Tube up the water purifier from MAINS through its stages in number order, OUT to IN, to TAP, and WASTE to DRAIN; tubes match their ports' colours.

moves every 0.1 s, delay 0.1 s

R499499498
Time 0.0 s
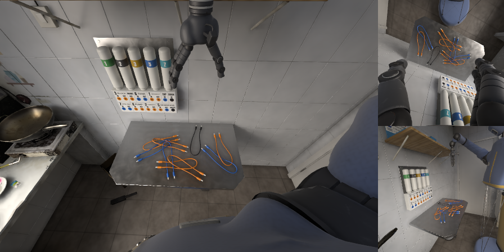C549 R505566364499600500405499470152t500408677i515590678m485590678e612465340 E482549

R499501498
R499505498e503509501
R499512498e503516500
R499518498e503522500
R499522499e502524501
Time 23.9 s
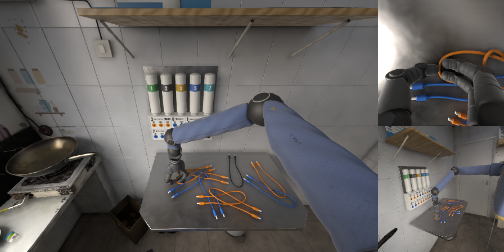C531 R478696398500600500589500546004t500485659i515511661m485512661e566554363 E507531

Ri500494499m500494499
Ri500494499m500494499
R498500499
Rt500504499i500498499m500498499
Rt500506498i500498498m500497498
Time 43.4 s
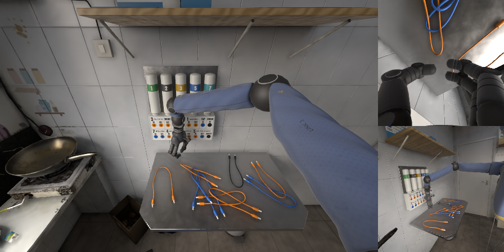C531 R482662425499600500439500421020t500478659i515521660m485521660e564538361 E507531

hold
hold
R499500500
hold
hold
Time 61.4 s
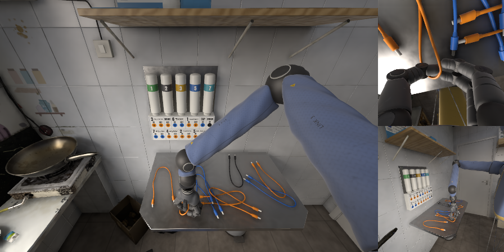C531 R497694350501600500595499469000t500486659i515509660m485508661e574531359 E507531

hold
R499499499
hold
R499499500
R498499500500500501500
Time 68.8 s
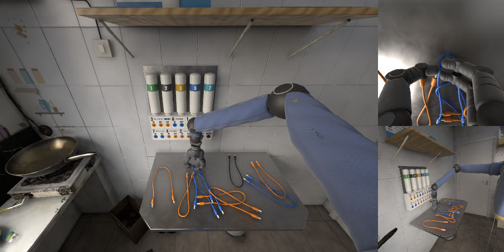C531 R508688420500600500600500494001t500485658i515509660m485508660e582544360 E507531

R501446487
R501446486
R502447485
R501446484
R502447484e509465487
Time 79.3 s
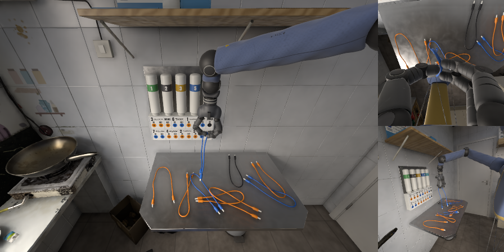C531 R525607400500600500598500478000t500486658i515509659m485507660e609492334 E507531

R548518514500537500500e527517496
R544528514500537499500
R540535512500534499500
R536540511501526500500
R535541510501517500500
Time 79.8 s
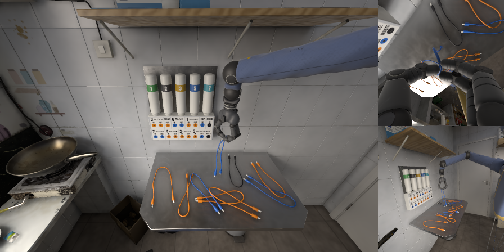C531 R550620408500600499563499423000t500486658i515509659m485507660e622502332 E507531

R534541509501508499500
R533540509
R534541510
R533541511
R534544511
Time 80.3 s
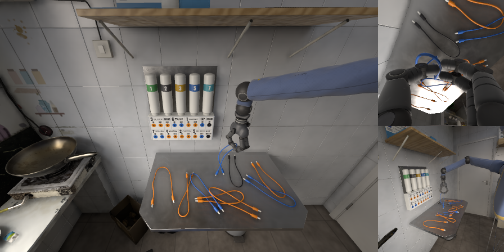C531 R569643414500600499550499414000t500486658i515509659m485507659e632517333 E507531

R532545510
R529546508501500500500
R527548507
R525549507
R524549507501500500500
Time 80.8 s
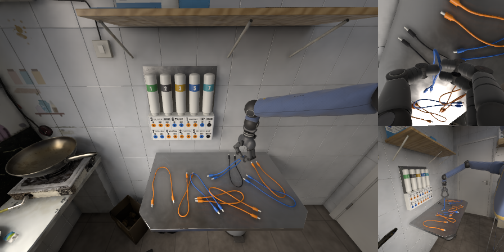C531 R586668419500600499550499414000t500486658i515509660m485506659e636533334 E507531

R521546506
R517543506e504542503
R512533505e505542501
R509523502e502529501
R503511501e500516501
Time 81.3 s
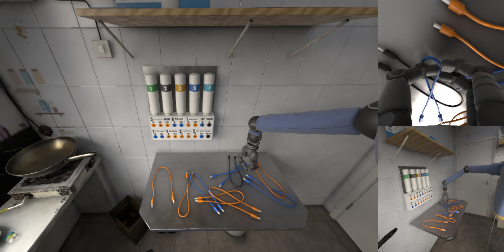C531 R597693422500600499550499414000t500486658i515509660m485506659e639552336 E507531

R499502500e498506502
Re497505502
hold
hold
hold
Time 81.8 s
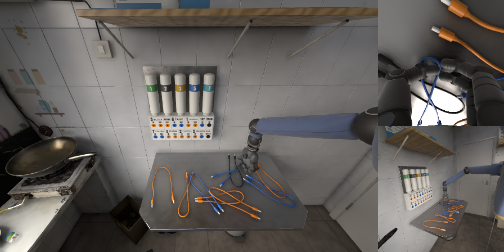C531 R599696423500600500550500414000t500486658i515509660m485506659e639555336 E507531

hold
R499499499
R500499499
Rt500496500i500505501m500506502
Rt500485503i500518504m500520505
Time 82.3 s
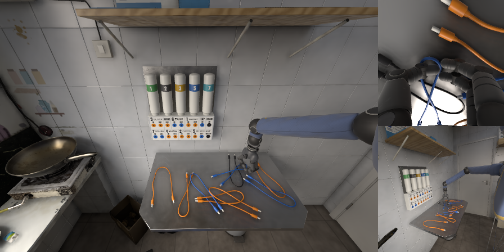C531 R599696423500600500550500414000t500486658i515509660m485506659e639555336 E507531

Rt500478504i500525504m500525505
Rt500481503i500522503m500524503
R499500498t500486502i500518501m500519501
Rt500490501i500513500m500514500
Rt500493501i500510500m500510500
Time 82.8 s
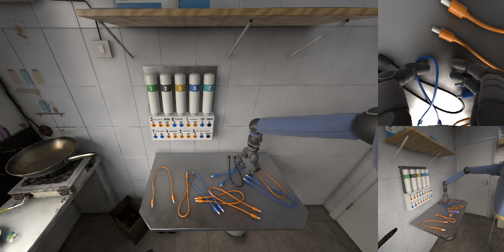C531 R599695423500600500550500414047t500464662i515534663m485533663e639555336 E507531

R499500499i500506501m500507501
R499495499t500498500
R499489499t500499500i500501501m500502501
R499480499t500502500i500496500m500496500
R499473498t500503500i500495500m500494500
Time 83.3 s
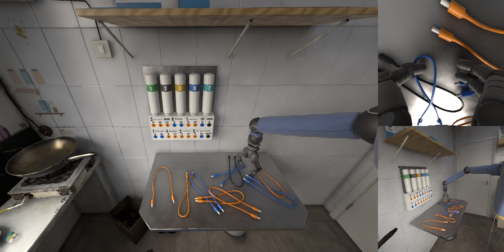C531 R599694423500600500550500414062t500458662i515543664m485543664e639554335 E507531

R499467498t500503500i500495500
R498465498t500504498i500493496m500492496
R491466498500501500500t500512496i500486496m500486496
R481470497500503500500t500511497
R463481495499513500500i500489499m500490499e487494509
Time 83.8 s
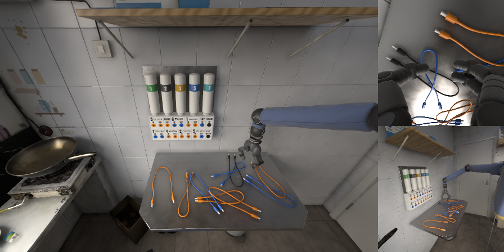C531 R597678422500600501550501413045t500465660i515532661m485532661e642545332 E507531

R448490492499524501500t500503500i500495500m500495500
R442494491499531501500t500505500i500496500m500495500
R445495490499536502500t500503500i500501500m500501500
R447495491500538502500t500504499i500499499m500500499
R449497491500538502500t500499500i500500501m500499500e485515512
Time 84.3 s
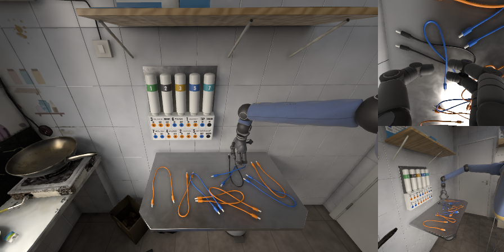C531 R573672419498600500507500400024t500475659i515522660m485522660e636546337 E507531

R448496492500538502500t500500499i500498500e482512513
R448496491500537502500t500502500
R447496491501537502500t500502500
R448496491501538501500t500502501i500499500
R448496491501538501500t500501500i500499500m500499500
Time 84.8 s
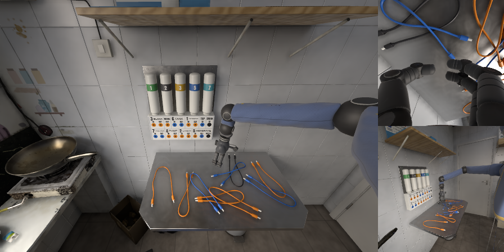C531 R545670415496600503441500419021t500477658i515521660m485521660e627552344 E507531

R447495492501538501500t500499500i500500501m500500501e472511516
R446496491502538501500t500501500i500500501m500499500
R446496491502537501500i500499500e463506517
R443497490501532501500t500501500i500500499e454485518
R442496490501524501500e444466518
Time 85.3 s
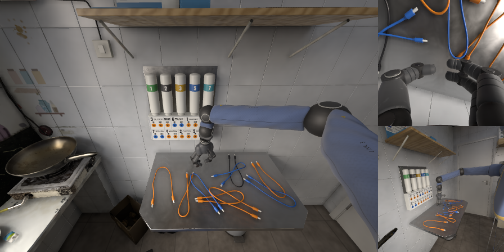C531 R517669411499600508403501476020t500478658i515521661m485520660e610558353 E507531

R452496492501514500500e451465513
R467496494e469482507
R484498496e487497503
R495499498
R500498500
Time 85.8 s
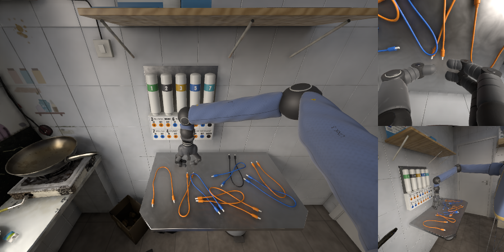C531 R497668407501600509400501500019t500478658i515521660m485520660e590545359 E507531

hold
hold
hold
R504499500499491500500
R509499501497481500500
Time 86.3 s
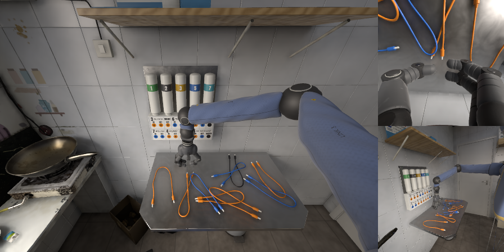C531 R496668407500600509400500498019t500478658i515521660m485520660e590545359 E507531

R511499502496473499500
R511500502496468499500e500492499
R512500501496466498500e498488499
R513499501496468498500e497488499
R517500502498479499500
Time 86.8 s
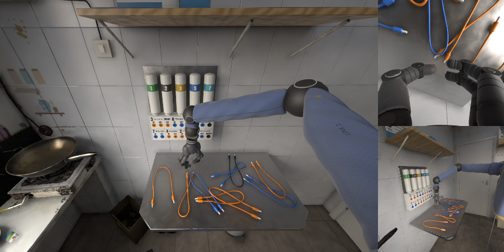C531 R502668408499600502412500452019t500478658i515521660m485520660e591541358 E507531

R520500503499491499500
R515500501
hold
R499499499
hold
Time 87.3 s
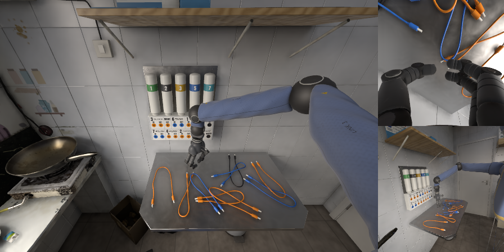C531 R510669409500600500423500436019t500478658i515521660m485520660e594539356 E507531

hold
hold
hold
R500498499
hold
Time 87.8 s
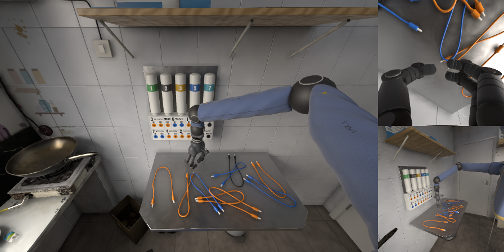C531 R510669409500600500423500436019t500478658i515521660m485520660e594539356 E507531

hold
hold
R503512495500502500500
R507525491500504500500
R510533488500506500500
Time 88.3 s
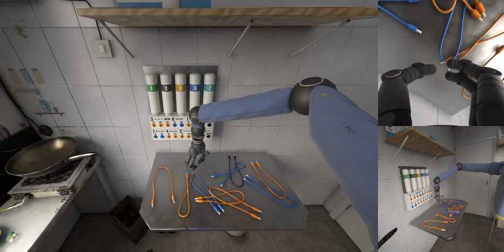C531 R511672408500600499422500437019t500478658i515521660m485520660e595540357 E507531

R510534488501506500500e509524500
R509536489501506500500e508525500
R506533491501505500500e507524500
R503527494e501520501
R501521497
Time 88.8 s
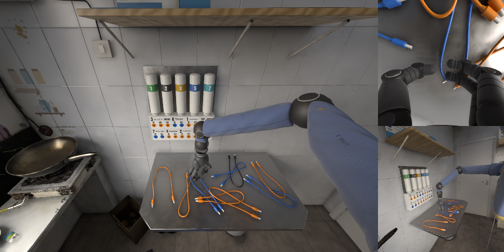C531 R516691403500600500416500445019t500478658i515521660m485520660e600552356 E507531

R499514499500500500500
R498509500
R499504499
Ri500500501m500501501
hold
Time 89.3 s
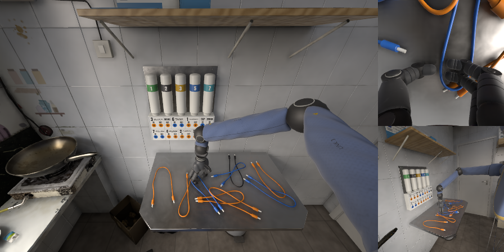C531 R516697403500600500416500445019t500479658i515520659m485520659e599557357 E507531

Rt500499501
hold
Rm500502501
R499500499t500503501i500497501m500497501
Rt500504501i500496501m500496501
Rt500504500i500495500m500495500
Rt500504500i500495500m500495500
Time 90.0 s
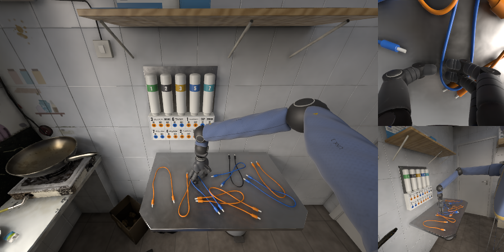C531 R516696403500600500416500445014t500481658i515518660m485518660e599557357 E507531

Rt500503500i500495500m500495500
R500500499t500503500i500496500m500496500
Rt500503500i500496500m500496500
Rt500503501i500496501m500496501
Rt500504501i500496501m500496501
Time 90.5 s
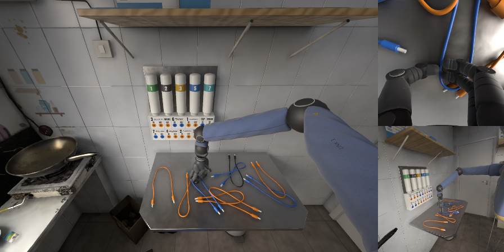C531 R516697403500600500416500445003t500486658i515511659m485511659e599557357 E507531

Rt500504500i500495500m500495500
Rt500500499i500494499m500494499
Rt500500499i500494499m500494499
Rt500501499i500497499m500499499
Rt500504498m500498498
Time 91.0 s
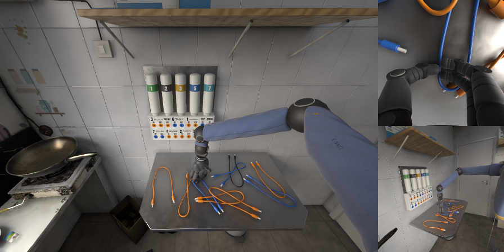C531 R516696403500600500416500445000t500485659i515507661m485508661e599557357 E507531

R500500499t500505498i500498498m500497498
R500495499t500505498
R499488499
R499478499
R499469498
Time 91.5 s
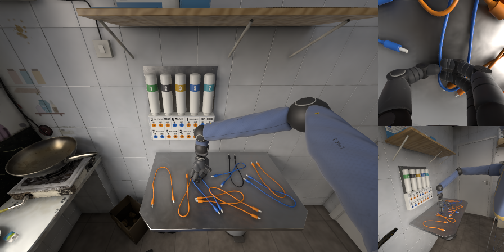C531 R516694403500600500416500445000t500486659i515507660m485508661e600556356 E507531

R501458496e506475496
R502450493e508469494
R502446491e510467492
R503446489e510468491
R504446488e511470490
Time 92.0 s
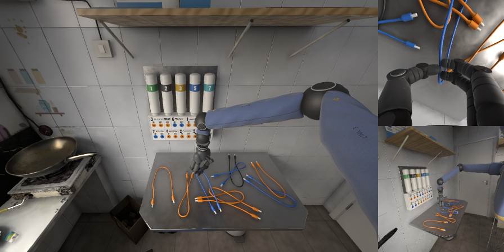C531 R517669400500600501416500445000t500487659i515508661m485509661e606537352 E507531

R505447487e511470489
R505447486e512469487
R504446485e512468486
R505448484e511471486
R505447484e511471485
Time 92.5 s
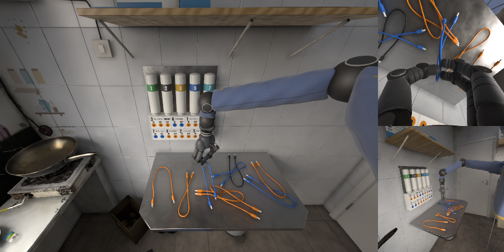C531 R520644394499600501416500445000t500487659i515508661m485509661e612523346 E507531

R506448483e511472484
R505448483e510472483
R505451484e508473484
R505454486e507474484
R503463489e502472484
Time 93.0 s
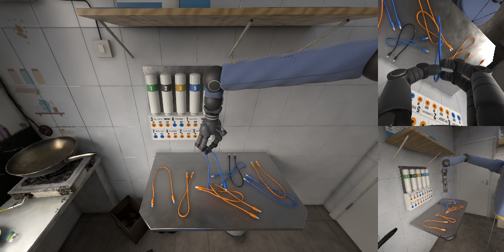C531 R523617386499600501416500445000t500487659i515508661m485508661e618507337 E507531

R502475491e498472485
R500486495e497482491
hold
hold
hold
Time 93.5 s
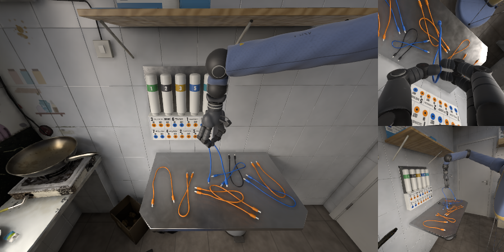C531 R524606383500600500416500445000t500487659i515508661m485508661e618496331 E507531

hold
hold
hold
hold
hold
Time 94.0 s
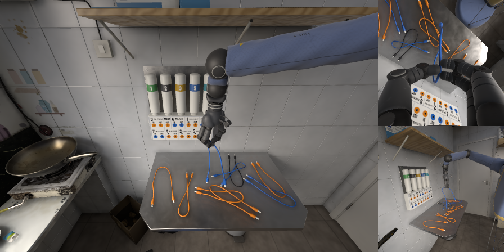C531 R524606383500600500416500445000t500487659i515508661m485508661e618496331 E507531

hold
hold
hold
hold
hold
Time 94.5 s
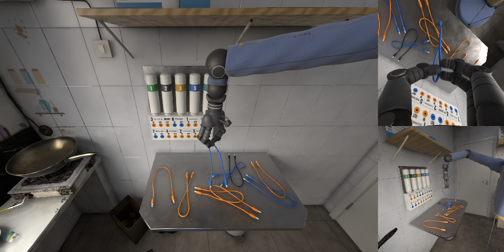C531 R524606383500600500416500445000t500487659i515508661m485508661e618496331 E507531

hold
hold
hold
hold
hold
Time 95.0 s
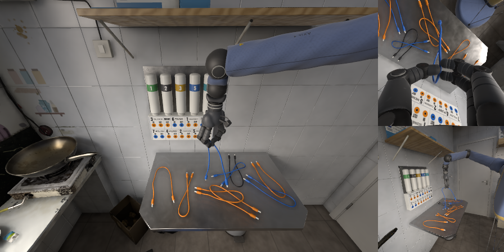C531 R524606383500600500416500445000t500487659i515508661m485508661e618496331 E507531

hold
hold
hold
hold
hold
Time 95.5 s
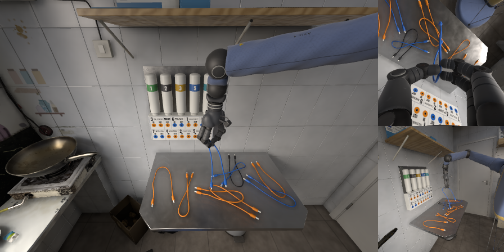C531 R524606383500600500416500445000t500487659i515508661m485508661e618496331 E507531

hold
hold
hold
hold
hold
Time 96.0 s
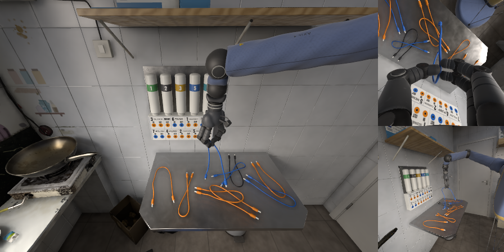C531 R524606383500600500416500445000t500487659i515508661m485508661e618496331 E507531

hold
hold
hold
hold
hold
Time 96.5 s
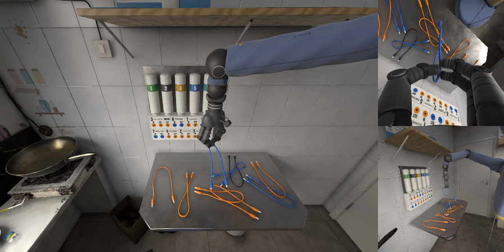C531 R524606383500600500416500445000t500487659i515508661m485508661e618496331 E507531

hold
hold
hold
hold
hold
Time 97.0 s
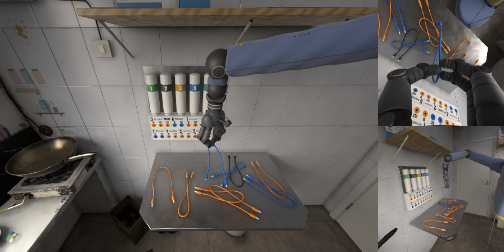C531 R524606383500600500416500445000t500487659i515508661m485508661e618496331 E507531

hold
hold
hold
hold
hold
